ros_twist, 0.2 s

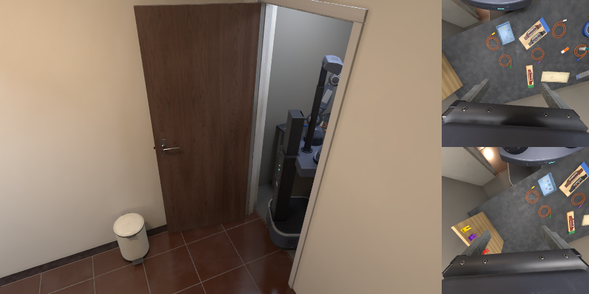R 413 -171 1311, 0 0 -100, 0 100 0, 110. L 460 167 1318, 0 0 -100, 0 100 0, 110. Base. Camera -729 -1791 2210, 1 83 -56, 100 -1 1

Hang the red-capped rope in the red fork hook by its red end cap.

right_twist: {linear: {x: -0.003, y: 0.001, z: 0.001}, angular: {x: 0.00, y: 0.00, z: 0.00}}
right_gripper: {position: 0.110}
left_twist: {linear: {x: -0.003, y: 0.001, z: 0.001}, angular: {x: 0.00, y: 0.00, z: 0.00}}
left_gripper: {position: 0.110}
cmd_vel: {linear: {x: 0.203, y: 0.033}, angular: {z: -0.31}}
